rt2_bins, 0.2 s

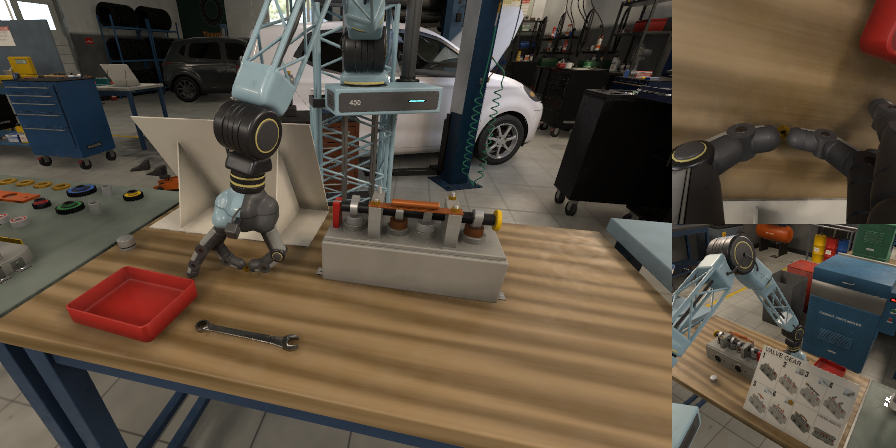R 654 -391 7, -3 -14 -99, -26 -96 14, 6, tips 0 -16 158, 30 97 176, 0 13 160, -30 106 172. Base. Camera 1221 -312 394, -87 16 -47, 18 98 0

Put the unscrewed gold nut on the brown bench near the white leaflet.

0 128 128 130 128 128 128 241 128 127 128 128 128 128 128 129 128 128 128 128 128 128 128
